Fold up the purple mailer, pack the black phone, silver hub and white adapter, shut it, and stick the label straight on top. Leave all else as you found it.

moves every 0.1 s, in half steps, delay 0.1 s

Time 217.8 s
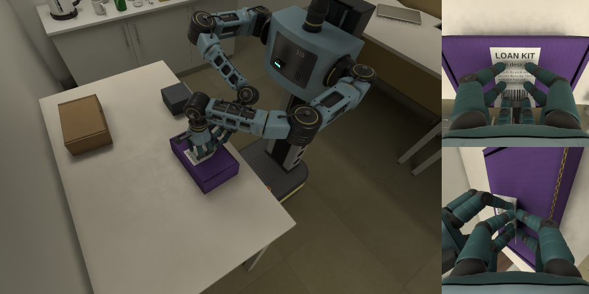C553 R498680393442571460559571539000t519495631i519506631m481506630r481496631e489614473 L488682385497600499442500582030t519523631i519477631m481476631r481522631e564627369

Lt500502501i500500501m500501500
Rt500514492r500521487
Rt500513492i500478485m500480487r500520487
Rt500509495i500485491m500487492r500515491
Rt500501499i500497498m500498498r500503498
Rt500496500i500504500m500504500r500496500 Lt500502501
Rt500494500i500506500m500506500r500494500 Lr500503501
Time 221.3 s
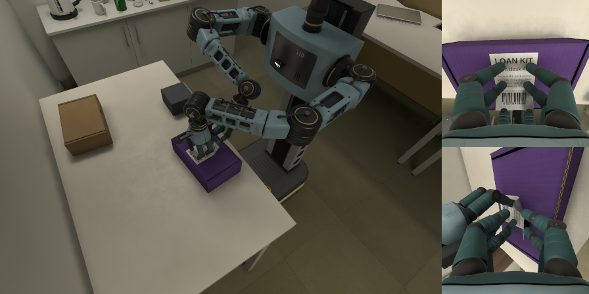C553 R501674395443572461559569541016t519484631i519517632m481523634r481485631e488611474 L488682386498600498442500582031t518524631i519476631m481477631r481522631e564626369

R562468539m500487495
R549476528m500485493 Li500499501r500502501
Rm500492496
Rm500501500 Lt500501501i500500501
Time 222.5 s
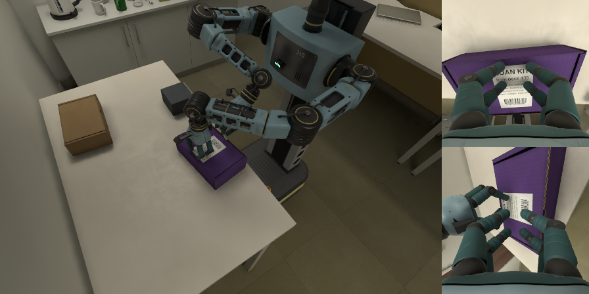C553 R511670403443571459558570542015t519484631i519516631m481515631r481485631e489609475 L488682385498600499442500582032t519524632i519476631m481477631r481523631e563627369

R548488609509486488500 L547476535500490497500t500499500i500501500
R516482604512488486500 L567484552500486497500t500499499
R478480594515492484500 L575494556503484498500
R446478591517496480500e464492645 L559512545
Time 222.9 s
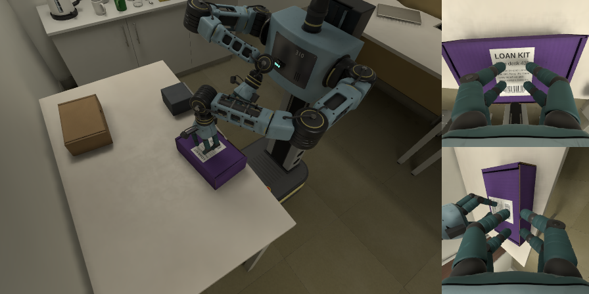C553 R517668419451577458559564549015t519484631i519516631m481515631r481485631e485607483 L495678390499600499438500578030t519524632i519477631m481476631r481523631e566626366

R426476594520498477500 L537526529
R416474598520500477500 L519532516500498497500
R412474602520500477500 L509530508
R412474602520500477500 L505520504497500502500
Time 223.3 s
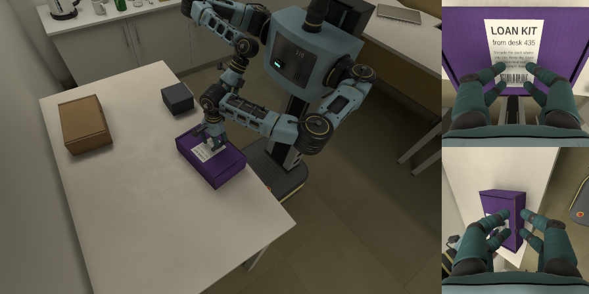C553 R504664436463587467566550557015t519484631i519516631m481515631r481485631e480607515 L500682395500600500435500576030t519523631i519477631m481476631r481523631e570628362

R409476602523502475500 L505514504496500505500e505500496
R404478595525502473500 L504514502495500506500
R399480592527502469500 L504504502496500505500
R395480587529500468500 L503470500m500501500
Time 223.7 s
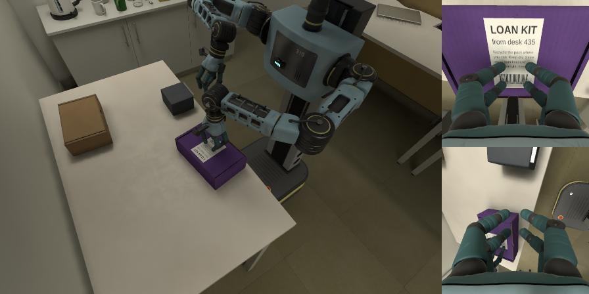C553 R491661450474594477571535561015t519484631i519516631m481515631r481485631e484610533 L501682395497600497435500576030t519523631i519477631m481476631r481523631e570628362

R400482580525500471500 L504436499498500501500
R431486558519500478500 L506418498500500500500r500501500
R464492535 L515422494
L529438485502500499500
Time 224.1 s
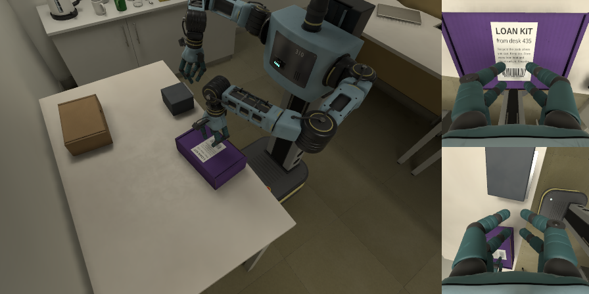C553 R477658461489599489575515565015t519484631i519516631m481515631r481485631e488614543 L501674395496600496435500576030t519524631i519477631m481477631r481523631e571625361

R498498504 L542448473503500498500
L561454461e552476463
L578458451502500496500e569480455
Re500496497 L597464439
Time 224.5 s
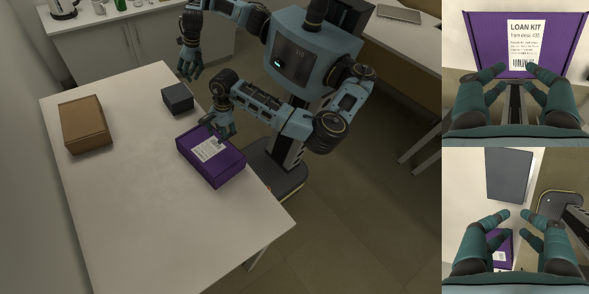C553 R476658463490599491575514565015t519484631i519516631m481515631r481485631e488614543 L509665390497600498435500576030t519524631i519477631m481477631r481524631e578620356

L609468432502500496500
L617474426
L620478424502500496500
L620484424
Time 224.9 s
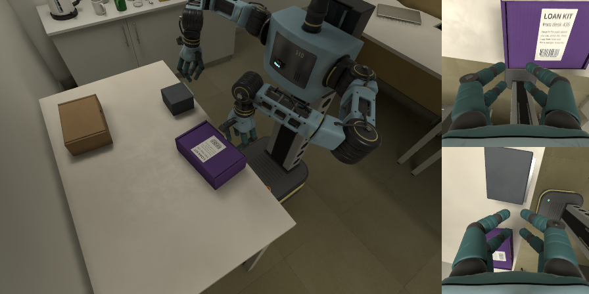C553 R476658463490599491575514565015t519484631i519516631m481515631r481485631e488614543 L524660380497600498435499576030t519524631i519477631m481477631r481524631e591619349

L622488425502500496500
L622490425
L623492424
L623494424502500496500
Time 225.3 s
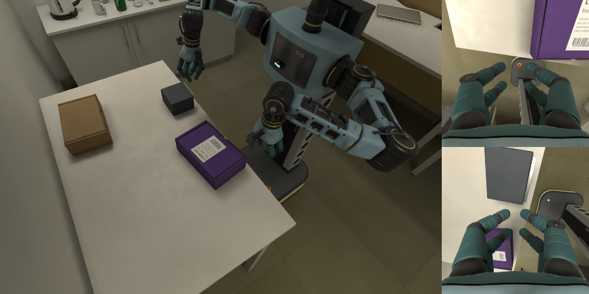C553 R476658462490599491575514565015t519484631i519516631m481515631r481485631e488613543 L546658367498600499435499576030t519524631i519477631m481477631r481524631e618620345

L615498430
L583500450
hold
hold
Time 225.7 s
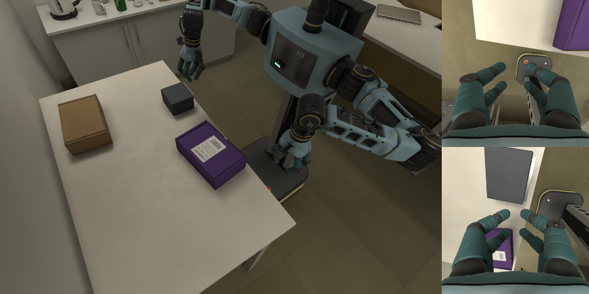C553 R476658462490599491575514565015t519484631i519516631m481515631r481485631e488613543 L560658357499600500435499576030t519524631i519477631m481477631r481524631e634621347

hold
hold
hold
hold
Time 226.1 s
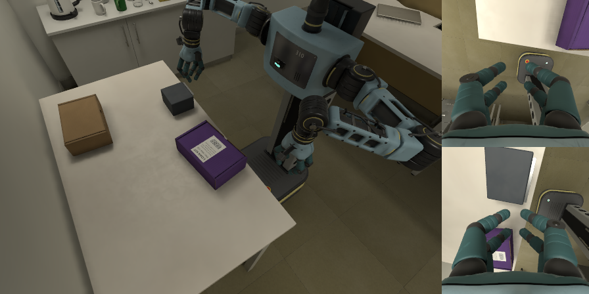C553 R476658462490599491575514565015t519484631i519516631m481515631r481485631e488613543 L561658357500600500435500576030t519524631i519477631m481477631r481524631e634621347

hold
R504498502 L501498502
hold
hold
hold
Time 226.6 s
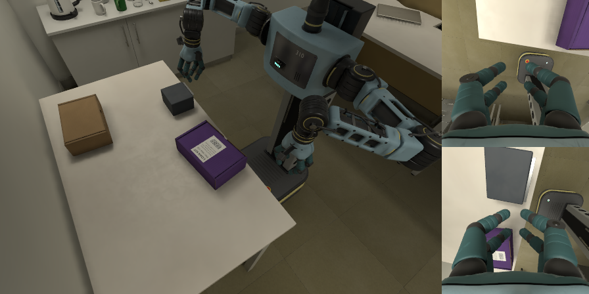C553 R476658462490599491575514565015t519484631i519516631m481515631r481485631e488613543 L561658357500600500435500576030t519524631i519477631m481477631r481524631e634621347

hold
hold
hold
hold
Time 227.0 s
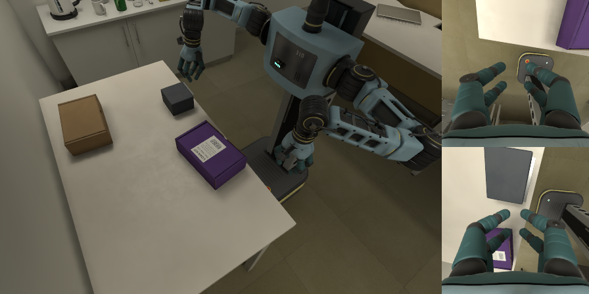C553 R476658462490599491575514565015t519484631i519516631m481515631r481485631e488613543 L561658357500600500435500576030t519524631i519477631m481477631r481524631e634621347

hold
hold
hold
hold
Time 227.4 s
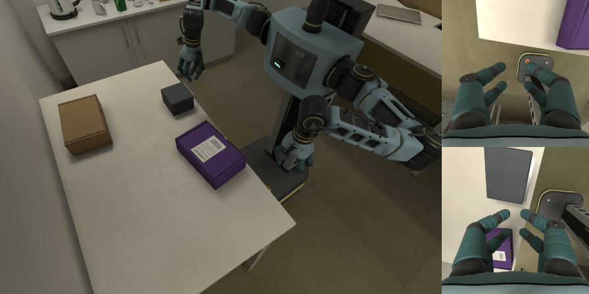C553 R476658462490599491575514565015t519484631i519516631m481515631r481485631e488613543 L561658357500600500435500576030t519524631i519477631m481477631r481524631e634621347

done
